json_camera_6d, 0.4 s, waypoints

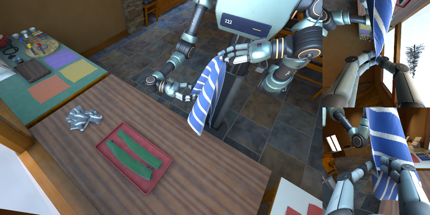R 165 -71 804, 93 24 -27, -34 81 -47, 16, tips 0 -17 145, 12 17 146, -12 16 146. L 222 -184 582, -84 -1 54, -39 72 -58, 0, tips 0 3 143, 12 -2 144, -12 -5 145. Base. Camera 1724, 0 -62 -78
{"right": {"position": [0.165, -0.071, 0.804], "rotation": [-0.106, -0.534, -0.839, -0.341, 0.812, -0.474], "gripper": 0.016, "thumb": [0.000, -0.017, 0.145], "index": [0.012, 0.017, 0.146], "middle": [-0.012, 0.016, 0.146]}, "left": {"position": [0.222, -0.184, 0.582], "rotation": [0.383, 0.697, 0.607, -0.386, 0.717, -0.580], "gripper": 0.000, "thumb": [0.000, 0.003, 0.143], "index": [0.012, -0.002, 0.144], "middle": [-0.012, -0.005, 0.145]}, "base": [0.000, 0.000, 0.000]}

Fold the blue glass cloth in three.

{"right": {"position": [0.165, -0.071, 0.805], "rotation": [-0.106, -0.534, -0.839, -0.341, 0.812, -0.474], "gripper": 0.004, "thumb": [0.000, -0.011, 0.143], "index": [0.012, 0.012, 0.145], "middle": [-0.012, 0.012, 0.146]}, "left": {"position": [0.222, -0.184, 0.582], "rotation": [0.383, 0.698, 0.606, -0.386, 0.716, -0.581], "gripper": 0.000, "thumb": [0.000, -0.011, 0.135], "index": [0.012, 0.008, 0.139], "middle": [-0.012, 0.008, 0.139]}, "base": [0.000, 0.000, 0.000]}
